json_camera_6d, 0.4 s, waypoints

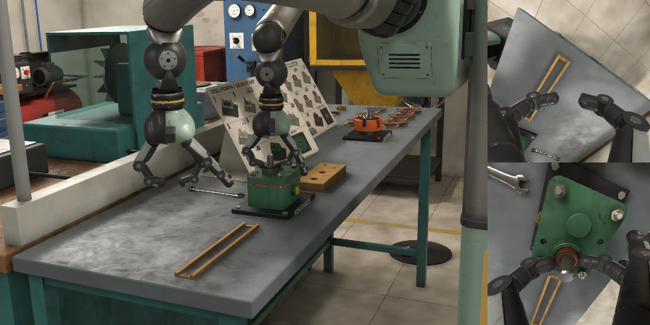R 67 13 1568, 1 97 26, 100 0 -2, 29, tips 0 -26 129, 23 82 144, 0 21 130, -23 79 145. L -131 45 1174, 3 97 25, -100 4 -5, 24, tips 0 22 129, 23 -102 129, 0 -20 130, -23 -101 131. Base. Camera 511, -4 -97 -25
{"right": {"position": [0.067, 0.013, 1.568], "rotation": [0.018, -0.261, 0.965, 1.000, -0.004, -0.019], "gripper": 0.029, "thumb": [0.000, -0.026, 0.129], "index": [0.023, 0.082, 0.144], "middle": [0.000, 0.021, 0.130], "ring": [-0.023, 0.079, 0.145]}, "left": {"position": [-0.131, 0.045, 1.174], "rotation": [0.060, 0.248, -0.967, -0.998, 0.041, -0.052], "gripper": 0.024, "thumb": [0.000, 0.022, 0.129], "index": [0.023, -0.102, 0.129], "middle": [0.000, -0.020, 0.130], "ring": [-0.023, -0.101, 0.131]}, "base": [0.000, 0.000, 0.000]}

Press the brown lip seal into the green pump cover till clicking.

{"right": {"position": [0.066, 0.000, 1.566], "rotation": [0.018, -0.257, 0.966, 0.999, -0.024, -0.025], "gripper": 0.030, "thumb": [0.000, -0.025, 0.129], "index": [0.023, 0.094, 0.136], "middle": [0.000, 0.023, 0.131], "ring": [-0.023, 0.093, 0.137]}, "left": {"position": [-0.131, 0.045, 1.174], "rotation": [0.060, 0.247, -0.967, -0.998, 0.040, -0.052], "gripper": 0.024, "thumb": [0.000, 0.022, 0.129], "index": [0.023, -0.102, 0.130], "middle": [0.000, -0.020, 0.130], "ring": [-0.023, -0.104, 0.128]}, "base": [0.000, 0.000, 0.000]}
